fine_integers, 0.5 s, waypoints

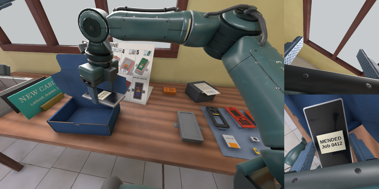R 435 40 159, 12 15 -98, 78 -63 0, 69. L 463 176 415, 67 -62 41, 70 71 -7, 110. Base. Head -14 35. Camera 114 -22 369, 79 -20 -58, -25 -97 0
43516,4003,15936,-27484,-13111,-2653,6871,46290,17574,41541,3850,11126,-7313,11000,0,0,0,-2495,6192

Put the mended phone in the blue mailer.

47822,12629,10094,-24589,-17555,-2528,5983,46250,17582,41554,3857,11120,-7318,11000,-22,3,-3,-2492,6193
